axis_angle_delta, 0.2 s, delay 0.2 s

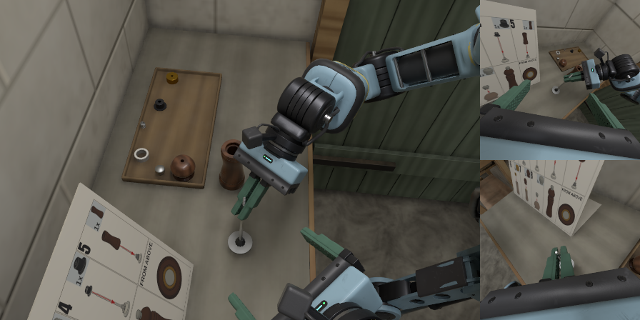R 462 -76 143, 41 56 -72, 81 -59 0, 4. L 413 81 280, 47 -68 -56, -68 -68 25, 110. Base. Camera 462 279 766, 2 -60 -80, -99 -9 5

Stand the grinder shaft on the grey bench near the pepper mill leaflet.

right position: 0.0 0.0 -0.8; rotation: 1.00 -0.07 -0.03 0.1; gripper: 0.0
